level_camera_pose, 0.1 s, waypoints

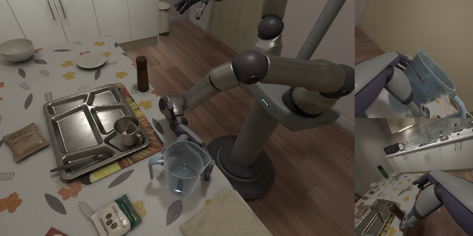R 63 304 857, -62 61 -49, -60 3 80, 106, tips 16 -12 136, 28 115 137, 5 116 138, -18 116 134. L 62 556 301, -28 24 -93, -96 -1 28, 106, tips 17 20 131, 29 -120 134, 5 -121 135, -18 -121 131. Camera 1379, 5 74 68, 100 -7 0
R516576464438561451440503580106t500500500i500500500m500500500r500500500 L515639325472524407404499528106t500500500i500500500m500500500r500500500

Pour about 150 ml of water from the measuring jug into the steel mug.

L515639325472525407404499528106t500495503i500498499m500507503r501507503
